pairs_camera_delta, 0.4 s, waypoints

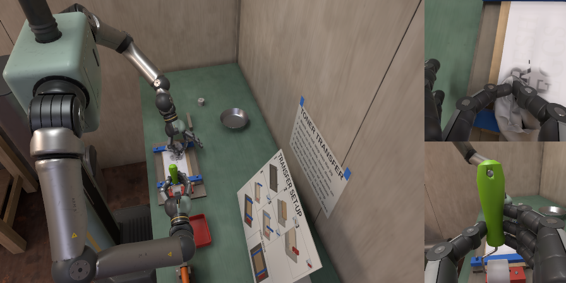R -132 135 1093, -18 -76 63, 98 -14 10, 15, tips 0 -18 144, 23 16 146, 0 16 146, -23 16 145. L -126 39 1387, 34 89 31, -93 37 -3, 0, tips 0 28 144, 23 -77 146, 0 14 138, -23 -78 145. Base. Camera 1108, -2 -67 -74

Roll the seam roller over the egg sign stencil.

R: position x=+0 y=+0 z=+0 grip=-15 thumb thumb_x=+0 thumb_y=+26 thumb_z=-13 index index_x=+0 index_y=-17 index_z=-7 middle middle_x=+0 middle_y=-12 middle_z=-4 ring ring_x=+0 ring_y=-17 ring_z=-8 | L: position x=+9 y=+34 z=-29 rotation rx=+0.2 ry=+0.1 rz=-0.3 thumb thumb_x=+0 thumb_y=-26 thumb_z=-10 index index_x=+0 index_y=+1 index_z=+0 middle middle_x=+0 middle_y=+24 middle_z=-21 ring ring_x=+0 ring_y=+1 ring_z=+0 | base forward=+0 left=+0 turn_left=+0.0
